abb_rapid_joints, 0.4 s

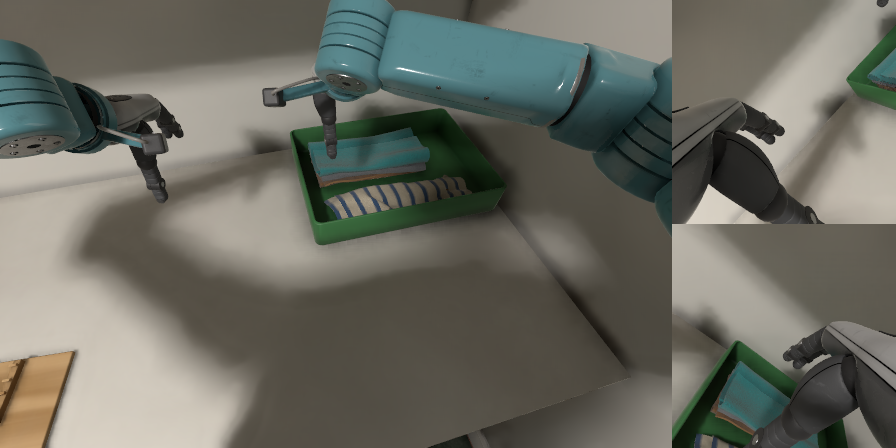R joints 98 13 -85 87 44 -77 71, 618 13 212, 17 2 -99, 98 12 17, 96, tips 16 -12 123, 21 104 125, 4 106 125. L joints 90 60 -75 128 45 -82 72, 527 244 212, 17 1 -99, -98 -9 -17, 96, tips 15 11 123, 21 -105 124, 4 -106 125. Torso joints 253. Base. Head 0 52. Camera 165 0 521, 62 0 -78, 0 -100 0
T_ROB_R: MoveAbsJ [98.3,12.5,-85.0,87.1,44.4,-77.0,70.7], vmax, fine, tool0;
T_ROB_R: g_MoveTo 96.0;
T_ROB_R: Set_thumb [15.6,-11.6,123.2];
T_ROB_R: Set_index [21.0,103.6,124.9];
T_ROB_R: Set_middle [3.7,105.7,125.4];
T_ROB_L: MoveAbsJ [89.9,60.3,-75.3,127.5,45.4,-82.1,71.7], vmax, fine, tool0;
T_ROB_L: g_MoveTo 96.0;
T_ROB_L: Set_thumb [15.5,11.2,123.3];
T_ROB_L: Set_index [21.4,-105.1,124.4];
T_ROB_L: Set_middle [4.1,-106.1,125.3];
Set_torso [253.3];
Set_base [0.0,0.0,0.0];
Set_head [0.0,51.6];

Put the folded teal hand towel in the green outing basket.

T_ROB_R: MoveAbsJ [98.8,11.2,-85.3,87.9,44.4,-78.6,72.3], vmax, fine, tool0;
T_ROB_R: Set_thumb [15.2,-11.7,123.2];
T_ROB_R: Set_index [21.2,105.7,124.5];
T_ROB_R: Set_middle [3.7,105.5,125.5];
T_ROB_L: MoveAbsJ [89.8,64.1,-74.7,130.0,46.4,-81.1,70.9], vmax, fine, tool0;
T_ROB_L: g_MoveTo 95.5;
T_ROB_L: Set_thumb [15.6,12.3,123.6];
T_ROB_L: Set_index [21.4,-105.6,124.3];
T_ROB_L: Set_middle [4.1,-105.8,125.0];
Set_torso [252.3];
